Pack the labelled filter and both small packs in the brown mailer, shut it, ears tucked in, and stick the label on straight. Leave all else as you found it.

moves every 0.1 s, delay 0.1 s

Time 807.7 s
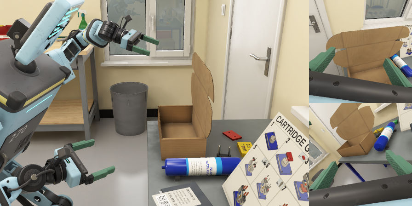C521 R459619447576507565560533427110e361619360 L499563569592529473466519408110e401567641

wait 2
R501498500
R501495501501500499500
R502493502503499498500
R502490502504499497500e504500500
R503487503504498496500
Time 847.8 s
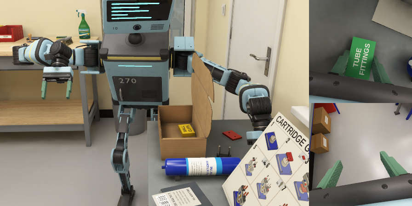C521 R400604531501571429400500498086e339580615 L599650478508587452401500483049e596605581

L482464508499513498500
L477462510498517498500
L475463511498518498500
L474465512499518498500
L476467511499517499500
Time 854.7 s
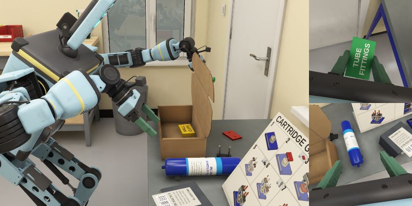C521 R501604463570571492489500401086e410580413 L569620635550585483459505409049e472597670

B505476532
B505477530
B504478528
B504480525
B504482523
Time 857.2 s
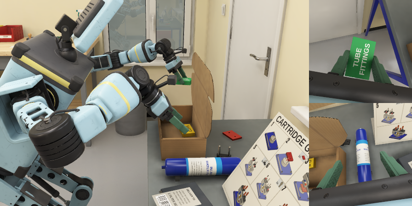C521 R521604468570571508512500401086e444580398 L538621626552584483455510411049e442599666

L480500450502515499500
L482500449502515499500
L484499448501515499500e511500493
L487498448501514499500
L489497447501513499500
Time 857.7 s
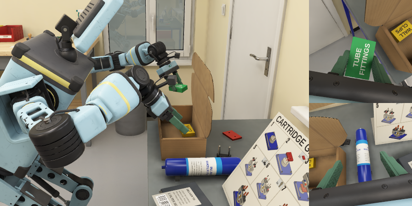C521 R521604468570571508512500401086e444580398 L529620601548583473435514425049e445600664

L494498447502512499500
L498500447502512499500
L502503448501512499500
L504505448501512498500
L505506447501513498500
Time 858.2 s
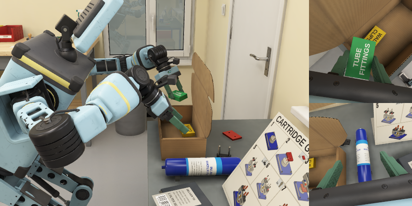C521 R521604468570571508512500401086e444580398 L526621572543583465420517443049e459602651

L506507448501513499500e525500466
L506509448502513499500
L506510449502514498500
L506511449501515498500
L505511449501514498500
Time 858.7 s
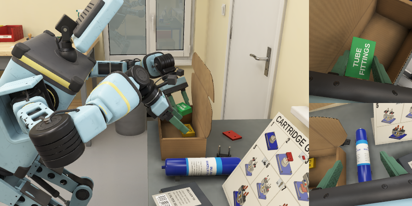C521 R521604468570571508512500401086e444580398 L529625543535584458408521467049e472603632

L504512450501514498500
L504511453502514498500
L503509464501511499500
L502506475501507499500
L501503488500504499500
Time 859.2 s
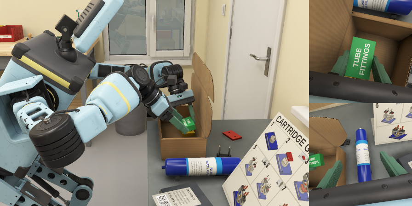C521 R521604468570571508512500401086e444580398 L531631519525584453403524490049e479604611

L500500496
hold
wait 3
L500500501
hold
hold
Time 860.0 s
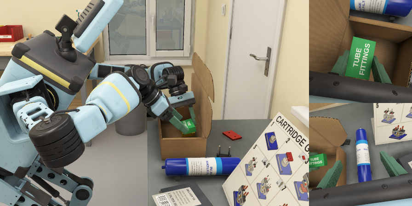C521 R521604468570571508512500401086e444580398 L531632517525584452403524492049e480605608

hold
L501508500
L501517500
L502523500
L502525501
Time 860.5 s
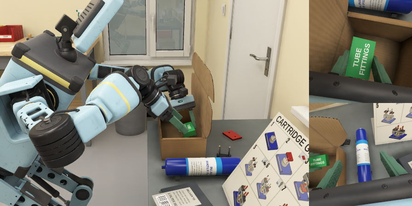C521 R521604468570571508512500401086e444580398 L532638517525584452403524492049e479608608

L502524501
L502520500
L502517500
L501515500
L501509500
